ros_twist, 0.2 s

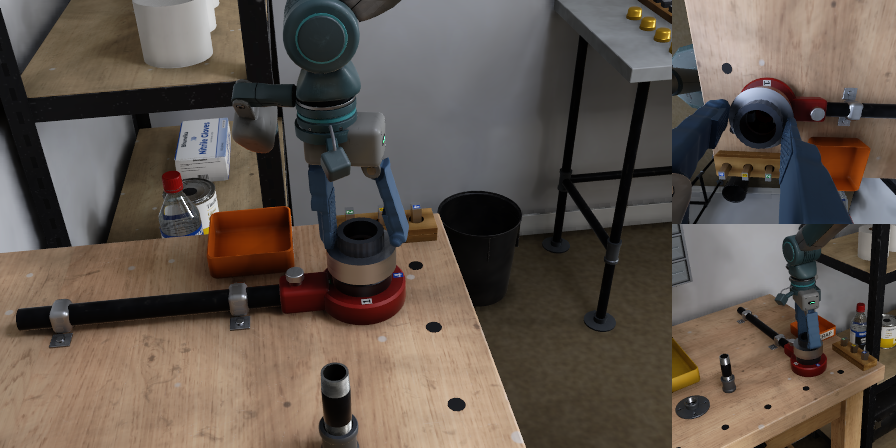R 644 -184 93, 0 1 -100, 87 -49 -1, 65. Camera 862 514 594, -25 -79 -55, -94 33 -5

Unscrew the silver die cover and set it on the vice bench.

twist: {linear: {x: -0.043, y: -0.035, z: 0.002}, angular: {x: -0.01, y: -0.01, z: -1.98}}
gripper: {position: 0.065}
